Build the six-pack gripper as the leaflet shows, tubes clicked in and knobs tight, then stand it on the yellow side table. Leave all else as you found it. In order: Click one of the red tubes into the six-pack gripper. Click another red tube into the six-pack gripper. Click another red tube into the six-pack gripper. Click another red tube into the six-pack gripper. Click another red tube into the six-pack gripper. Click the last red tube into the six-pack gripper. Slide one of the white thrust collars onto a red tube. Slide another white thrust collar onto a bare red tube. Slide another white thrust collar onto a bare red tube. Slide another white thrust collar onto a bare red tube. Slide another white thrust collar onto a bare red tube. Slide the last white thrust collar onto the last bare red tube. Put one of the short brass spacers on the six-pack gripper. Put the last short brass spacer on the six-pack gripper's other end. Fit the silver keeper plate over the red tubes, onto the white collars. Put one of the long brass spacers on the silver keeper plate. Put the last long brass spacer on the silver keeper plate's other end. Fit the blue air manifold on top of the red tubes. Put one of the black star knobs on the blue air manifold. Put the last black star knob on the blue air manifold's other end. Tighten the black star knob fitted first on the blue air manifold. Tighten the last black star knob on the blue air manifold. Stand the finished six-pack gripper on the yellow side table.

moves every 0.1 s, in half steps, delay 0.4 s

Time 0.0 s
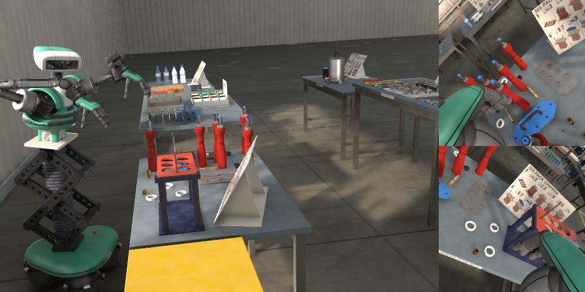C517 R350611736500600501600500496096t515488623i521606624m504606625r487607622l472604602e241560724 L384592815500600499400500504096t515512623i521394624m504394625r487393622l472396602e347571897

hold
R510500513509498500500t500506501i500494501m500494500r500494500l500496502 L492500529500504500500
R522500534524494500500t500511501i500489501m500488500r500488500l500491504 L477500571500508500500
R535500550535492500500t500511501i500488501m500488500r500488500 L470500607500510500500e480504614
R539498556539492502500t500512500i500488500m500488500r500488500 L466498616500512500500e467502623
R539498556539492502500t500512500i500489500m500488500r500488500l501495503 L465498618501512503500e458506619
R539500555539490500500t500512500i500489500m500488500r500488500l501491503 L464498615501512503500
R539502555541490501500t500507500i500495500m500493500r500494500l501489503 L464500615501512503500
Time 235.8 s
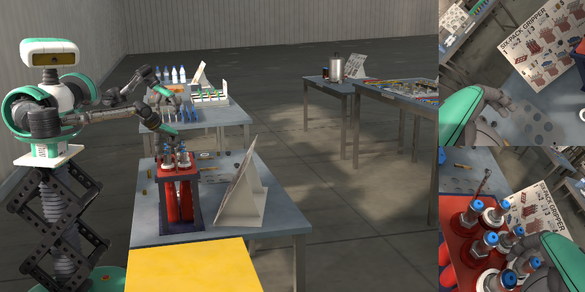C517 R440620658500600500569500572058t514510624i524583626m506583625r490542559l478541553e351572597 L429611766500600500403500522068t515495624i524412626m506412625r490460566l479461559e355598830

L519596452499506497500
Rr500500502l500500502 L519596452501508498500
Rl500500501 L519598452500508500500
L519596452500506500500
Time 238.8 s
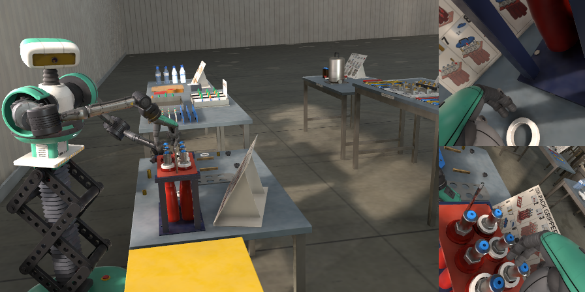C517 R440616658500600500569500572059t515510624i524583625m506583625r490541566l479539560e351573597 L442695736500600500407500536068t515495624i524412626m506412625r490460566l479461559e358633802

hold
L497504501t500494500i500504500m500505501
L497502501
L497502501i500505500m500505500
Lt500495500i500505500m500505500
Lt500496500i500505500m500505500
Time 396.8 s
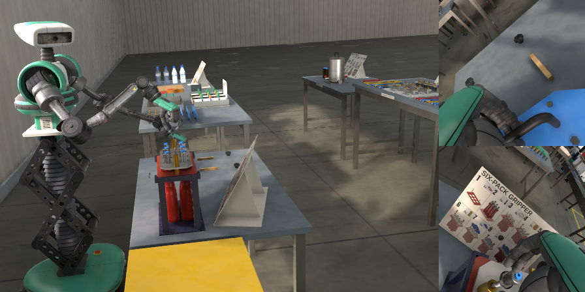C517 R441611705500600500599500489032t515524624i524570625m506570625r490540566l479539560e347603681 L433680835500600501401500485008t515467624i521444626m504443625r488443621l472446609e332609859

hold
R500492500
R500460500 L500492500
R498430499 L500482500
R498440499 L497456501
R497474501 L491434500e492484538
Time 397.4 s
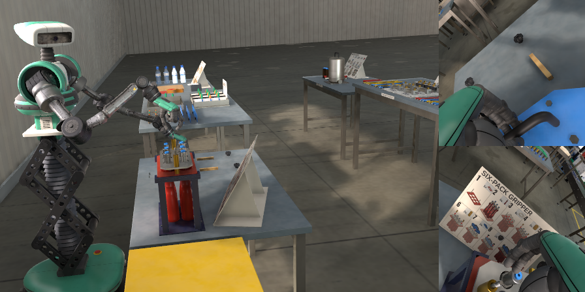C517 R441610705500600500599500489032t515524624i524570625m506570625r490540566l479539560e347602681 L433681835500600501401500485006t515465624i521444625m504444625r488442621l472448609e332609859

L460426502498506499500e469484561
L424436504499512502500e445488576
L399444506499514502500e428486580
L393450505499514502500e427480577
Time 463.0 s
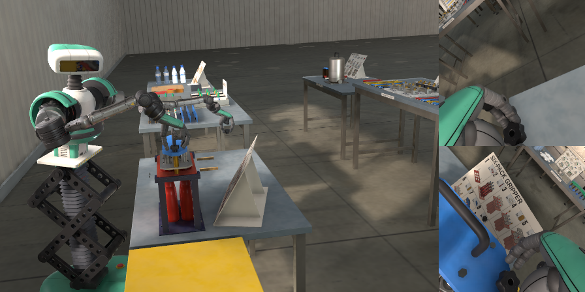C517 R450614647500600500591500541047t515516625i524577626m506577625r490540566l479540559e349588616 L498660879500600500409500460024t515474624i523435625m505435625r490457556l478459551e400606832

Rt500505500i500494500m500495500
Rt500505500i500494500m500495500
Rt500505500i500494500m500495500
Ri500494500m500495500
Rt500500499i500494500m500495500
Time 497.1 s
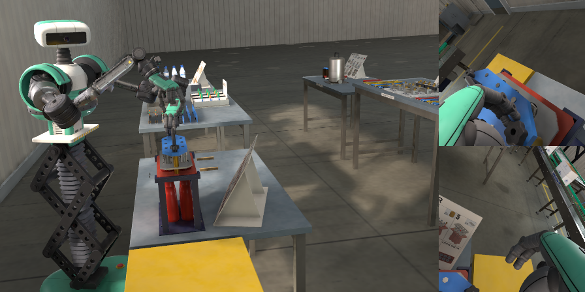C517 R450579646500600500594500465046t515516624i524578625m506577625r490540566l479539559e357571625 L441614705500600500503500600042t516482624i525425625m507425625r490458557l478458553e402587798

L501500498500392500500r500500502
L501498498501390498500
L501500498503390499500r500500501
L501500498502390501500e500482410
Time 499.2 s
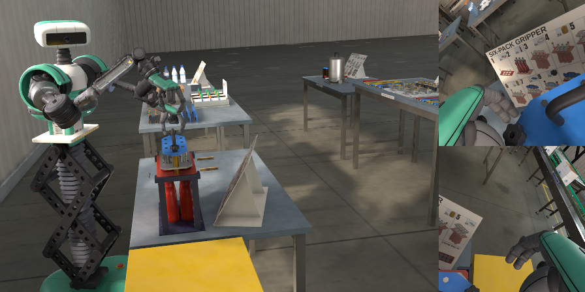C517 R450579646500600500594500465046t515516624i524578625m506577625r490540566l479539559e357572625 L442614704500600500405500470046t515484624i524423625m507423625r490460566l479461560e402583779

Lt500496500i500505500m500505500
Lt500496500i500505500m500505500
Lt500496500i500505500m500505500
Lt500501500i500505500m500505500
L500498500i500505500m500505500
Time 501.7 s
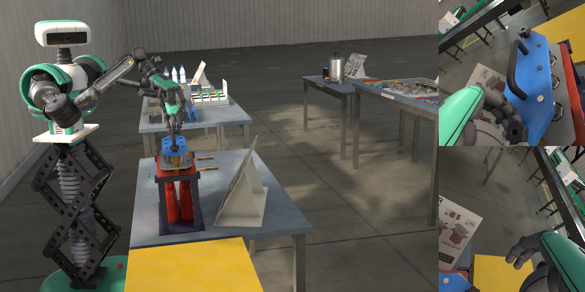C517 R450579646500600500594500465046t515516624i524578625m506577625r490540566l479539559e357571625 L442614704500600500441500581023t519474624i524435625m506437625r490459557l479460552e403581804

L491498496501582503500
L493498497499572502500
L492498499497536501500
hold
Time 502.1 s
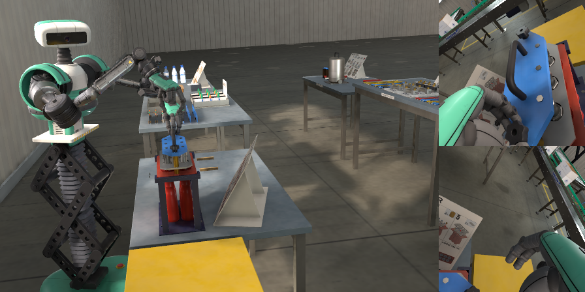C517 R450579646500600500594500465046t515516624i524578625m506577625r490540566l479539559e357571625 L442614704501600500449500586023t518473624i524435625m506436625r490457556l478458551e403581804

Lt493464483i497522491
hold
L492498499502522501500
L492498499502564501500
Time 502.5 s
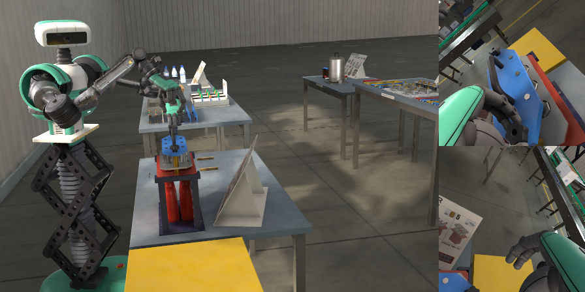C517 R450580646500600500594500465046t515516624i524578625m506577625r490540566l479539559e357571625 L442614704501600499478501598023t519474624i524435625m506437625r490457556l478458551e404581803

L492496499502584501500
L491496500499560502500
L491496500499526502500t492464484i496521492
hold
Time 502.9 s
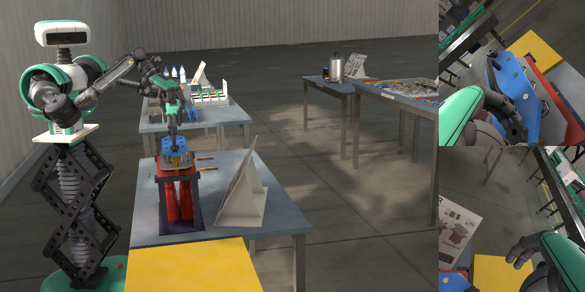C517 R450580646500600500594500465046t515516624i524578625m506577625r490540566l479539559e357571625 L441614704501600500494500600023t518474624i525436625m506437625r490457556l478458551e404581801

hold
L493498501502544501500
L493498501502578501500
L493496501502570501500
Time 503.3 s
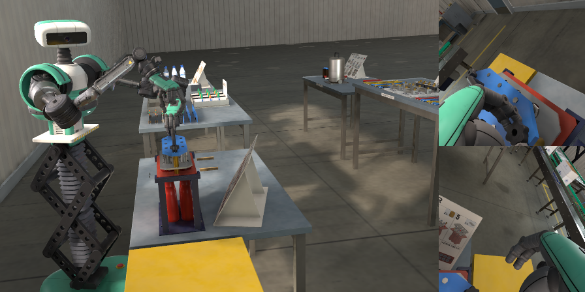C517 R450580646500600500594500465046t515516624i524578625m506577625r490540566l479539559e357571625 L442614704500600499519501598023t518474624i525436625m506437625r490457556l478458551e404580796

L492496503
hold
Lt491463484m499515493
hold
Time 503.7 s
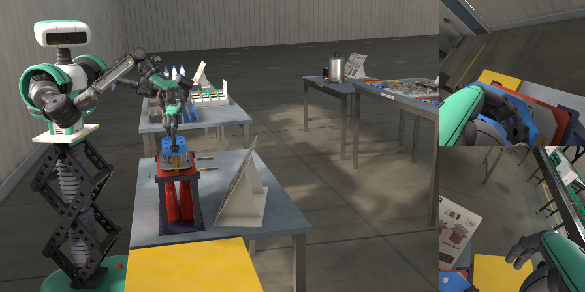C517 R450580645500600500594500465046t515516624i524578625m506577625r490540566l479539559e357571625 L441614703500600499551501586023t518474624i525435625m506438625r490457556l478458551e405578787

L494498504t495481494i498511496m500508496
L497498501t501500500i500501500m501500500
L500500500t500501500i500499500m501499500
Lt499501500i500499500m501498500
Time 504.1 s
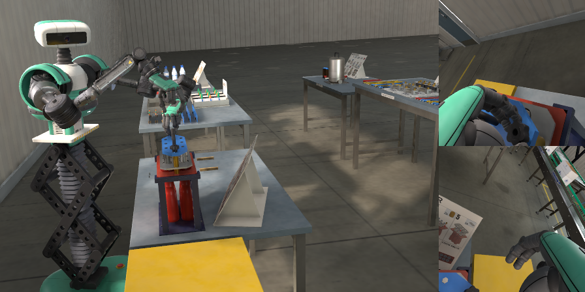C517 R450580646500600500594500465046t515516624i524578625m506577625r490540566l479539559e357571625 L441614704501600499553501585023t518474624i525435626m506438625r490457556l478458551e405577786

Lt498501500i500498500m500497500
Lt498502500i500498500m500497500
Lt497507500i500492500m500490500r500502504l501502502
Lt497509500i499490500m500487500r500501504l500501503
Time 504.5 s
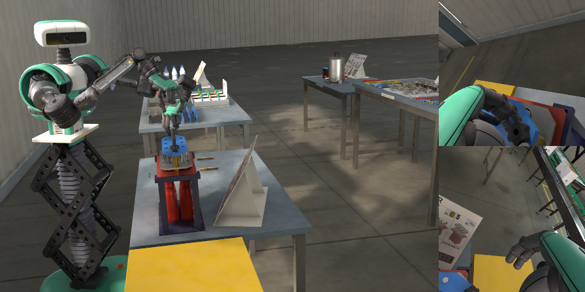C517 R450579646500600500594500465046t515516624i524578625m506577625r490540566l479539559e357571625 L442614703500600499554500584027t520477624i525433626m506437625r490457556l478458551e405577784

L498498499500480500500t497506500m500490500r500502507l501502506
L499498497500444500500t498502500i499497499l500500504
L500500500500416500500t499499500r500500504l500501502e500520583
L499500502499404502500r500500502l500500502
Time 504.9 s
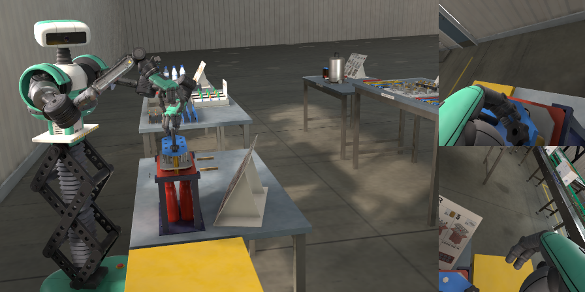C517 R450579646500600500594500465046t515516624i524578625m506577625r490540566l479539559e357571625 L441614704500600500555500584041t517482624i525426626m507427625r490458559l478459553e405577784

L499500502499402502500r500500502
L504500500500400500500
L502502496500402500500r500500502l500500501
L502500496500402500500r500501501
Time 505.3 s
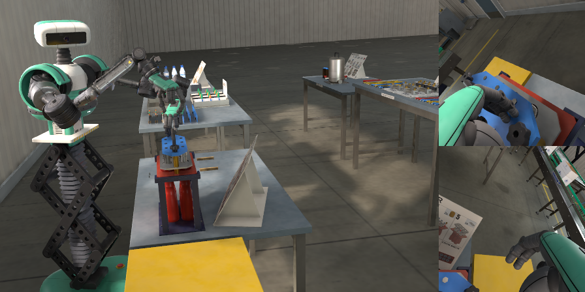C517 R450579646500600500594500465046t515516624i524578625m506577625r490540566l479539559e357572625 L441614703500600500510500600046t515484624i524423625m508424625r490459564l478460557e405580797

L499500497500402500500
L498498499500402500500l501501501
L500498500501422498500
L500498500501456498500
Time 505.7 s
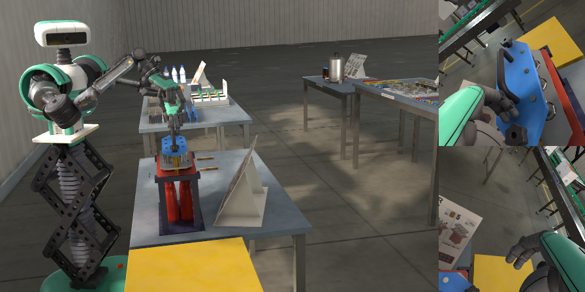C517 R450580646500600500594500465046t515516624i524578625m506577625r490540566l479539559e357572625 L442614703500600500445500584046t515484624i524423625m507423625r490459566l478460559e404580803

hold
hold
hold
L498498505t500497500i500502500m500502500
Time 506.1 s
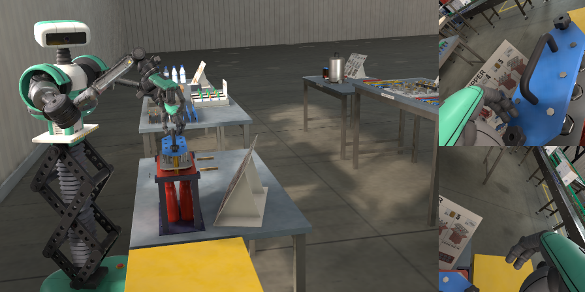C517 R450579646500600500594500465046t515516624i524578625m506577625r490540566l479539559e357572625 L442614703500600499412501547046t515484624i524423625m507423625r490460566l479461559e404580799

L497498507t500495500i500504500m500505500
L497498507
Lt500496500i500504500m500505500
Lt500497500i500504500m500505500
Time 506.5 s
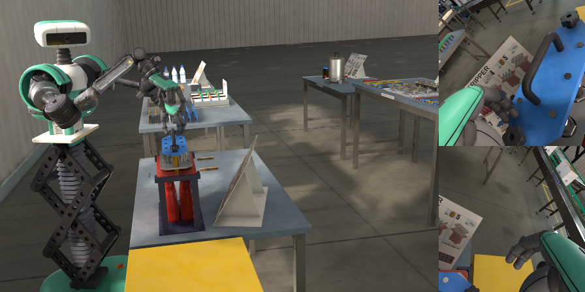C517 R450579646500600500594500465046t515516624i524578625m506577625r490540566l479539559e357572625 L441614703500600500410501545045t515484624i524423625m507423625r490460566l479461559e404580798

Lt500497500m500505500
Lt499497500i500504500m500505500
Lt499501500m500505500
Li500503500m500505500
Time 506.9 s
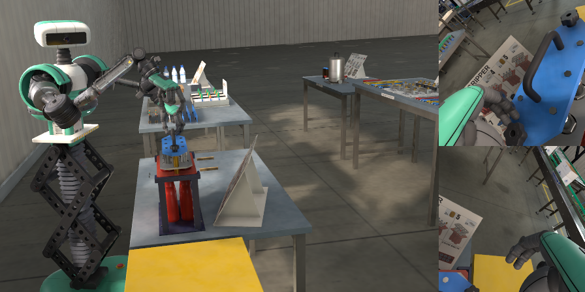C517 R450579646500600500594500465046t515516624i524578625m506577625r490540566l479539559e357572625 L441614704500600500411501545035t516479624i524428625m506429625r490460566l479461559e404580799

L500500500500508500500i500503501m500499500
L500500500502546501500i500503501m500499500
L497500501501590503500i500504500e497494540
L499498502499612502500i500506500
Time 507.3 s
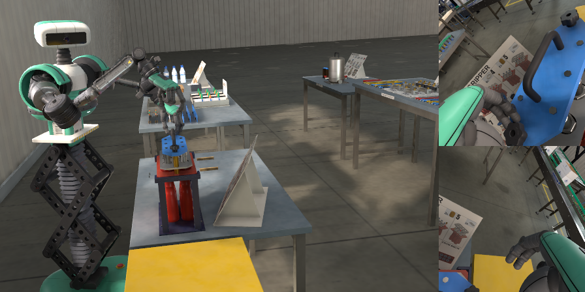C517 R450579646500600500594500465046t515516624i524578625m506577625r490540566l479539559e357572625 L441614704500600500410501545030t515479624i524432625m507434626r490460566l479461559e404580799

L499498502497610501500t501493499i499505499m500504499e500488520
L497498501496576500500t502477494i498514495m499512495r500499498l500499498
L497498501496536498500t504463487i496521492m499518492r500500497l500500497
L499498502498510499500t504461484i496522491m499518492l501500497
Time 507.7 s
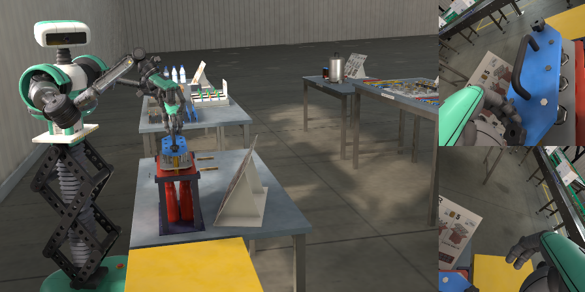C517 R450579646500600500594500465046t515516624i524578625m506577625r490540566l479539559e357572625 L441614704500600501434499575031t515479624i524434626m506432626r490460566l479461559e404580802

Lt502465486i497520493m500516493r500500497l501500498
Lt502465486i497521492r500500497l501499498
L500498500500516500500t501471490i498518494m500514495l500500498
L499498502500554500500t501468487i496520493m499516493r500500497l500500498
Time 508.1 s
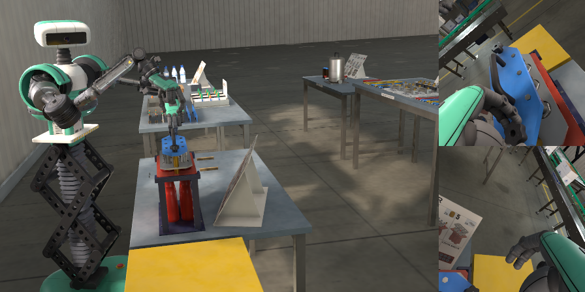C517 R450579646500600500594500465046t515516624i524578625m506577625r490540566l479539559e357572625 L441614704500600500473500596023t516474624i524436625m506436624r490460563l479461557e404579804

L499498502500576500500t501464484i496522492m499517492l500500498
L497498501499554502500t498462483i496523491m499518491r500499497l500499498
L496498500t494463483m500516492l500499498
L495498502500506500500t491463483
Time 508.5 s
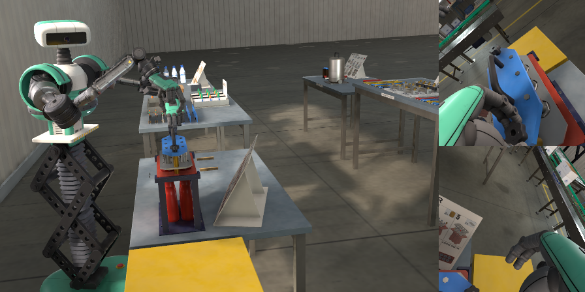C517 R450579646500600500594500465046t515516624i524578625m506577625r490540566l479539559e357572625 L441614704500600500480500598023t518474624i525436626m506436625r490460561l479460555e404579804

Lt490463484r499499498l500499499
L495498502500502500500
Lt488463483l500499499
L493498501500504500500r500498499
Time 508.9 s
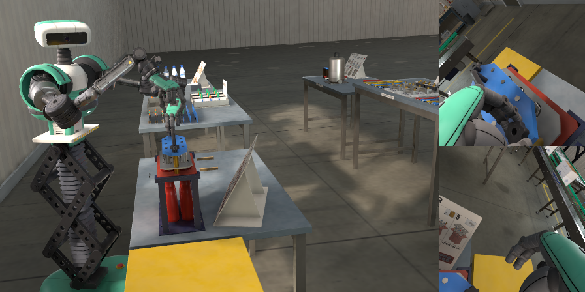C517 R450580646500600500594500465046t515516624i524578625m506577625r490540566l479539559e357572625 L442614704500600500510500599020t525472623i526436626m505439624r491459558l479459552e405579799

L495498502500538500500
L495498502502576501500t486463483
L493498501500572500500
L492496503500540500500
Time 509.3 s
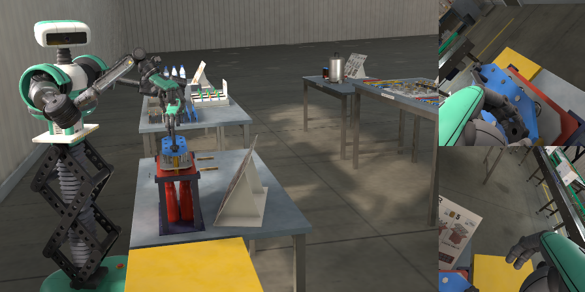C517 R450580646500600500594500465046t515516624i524578625m506577625r490540566l479539559e357572625 L442614704500600499510501599020t525473624i526436626m506439624r490458556l478458551e405579799

Lm500512494
hold
hold
L497496503t491476492i497514496m500508497
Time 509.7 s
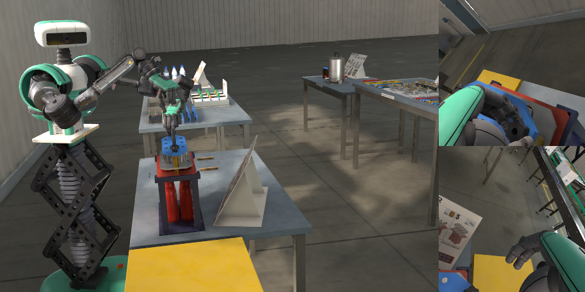C517 R450580645500600500594500465046t515516624i524578625m506577625r490540566l479539559e357572625 L442614704500600499545501589019t528472623i526435626m506440624r490457556l478458551e405577789

L500498500t498496499i499502499m500501499
Lt500501500i500499500m500499500
L499498502t499502500i500499500m501498500
L499498502t498502500i500499500m501498500
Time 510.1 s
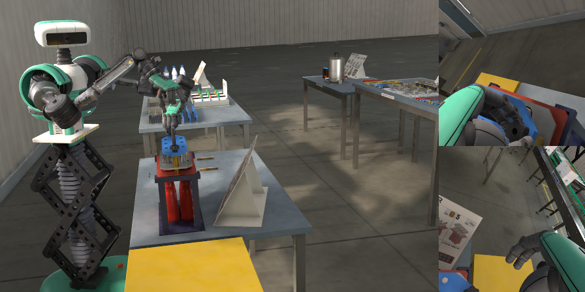C517 R450580646500600500594500465046t515516624i524578625m506577625r490540566l479539559e357572625 L442614704500600499545501589019t528472623i526435626m505440624r490457556l478458551e405577789

Lt498502500i500498500m500497500
Lt493507501i500493499m500491500r500502502l500501502
L499498502500494500500t490513501i499488499m500483500r500501504l500501503
L500500500500456500500t487512500i498491499m501485500r500503505l501502506e501504546
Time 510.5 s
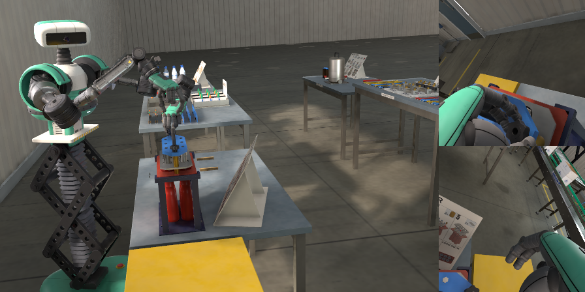C517 R450579646500600500594500465046t515516624i524578625m506577625r490540566l479539559e357572625 L442614704500600500547500588024t530474623i526432626m505438624r490457556l478458551e405577788

L500500500502414501500t491505501i498496500m501493501r500501506
L497500501500392500500t495499500r500500504l500500503
L497500501498390499500r500500504l500500502
L499500497498390499500t499498500i500501500r500500502l500500502e493514536
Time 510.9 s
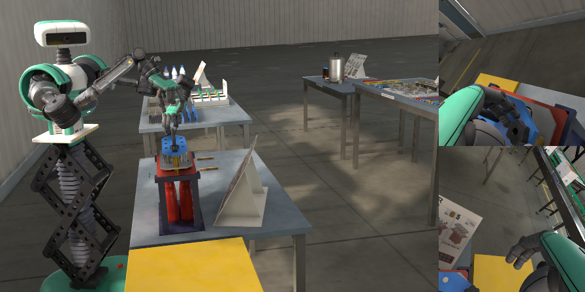C517 R450579646500600500594500465046t515516624i524578625m506577625r490540566l479539559e357572625 L442614704500600500538500593047t521485624i525422625m506423624r490459559l478460554e405577791

L500500496500388500500r500500502
L500500496500386500500
L499498497501384498500r500500501l500501501
L501496498501382498500
